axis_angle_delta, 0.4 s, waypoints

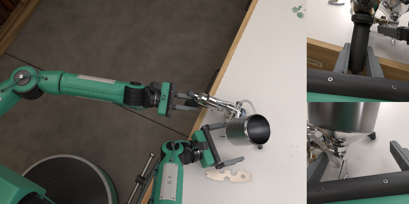R 549 -634 939, 64 -71 -29, -72 -69 10, 110. L 618 -473 933, 30 -95 -11, -95 -29 -9, 26. Camera 296 -565 1926, 26 21 -94, 44 -89 -8

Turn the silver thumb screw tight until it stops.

right position: -0.1 -1.9 -0.6; rotation: -0.19 0.32 -0.93 3.8
left position: 0.3 0.7 -0.3; rotation: 0.75 -0.51 -0.41 0.9; gripper: 0.0
